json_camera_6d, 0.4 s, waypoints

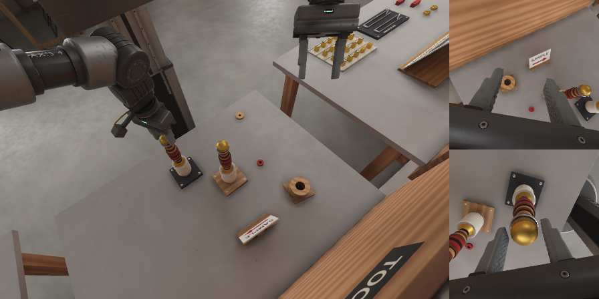R -180 -34 638, 11 51 85, -90 -32 31, 44. L 197 -160 447, 0 97 25, -99 -4 16, 55. Base. Camera 756, -11 -51 -85
{"right": {"position": [-0.180, -0.034, 0.638], "rotation": [-0.432, 0.798, -0.421, -0.895, -0.323, 0.306], "gripper": 0.044}, "left": {"position": [0.197, -0.160, 0.447], "rotation": [-0.162, 0.248, -0.955, -0.987, -0.045, 0.156], "gripper": 0.055}, "base": [0.000, 0.000, 0.000]}

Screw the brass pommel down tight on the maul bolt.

{"right": {"position": [-0.180, -0.035, 0.638], "rotation": [0.476, 0.726, -0.496, -0.873, 0.460, -0.163], "gripper": 0.044}, "left": {"position": [0.196, -0.160, 0.447], "rotation": [-0.162, 0.248, -0.955, -0.987, -0.044, 0.156], "gripper": 0.055}, "base": [0.000, 0.000, 0.000]}
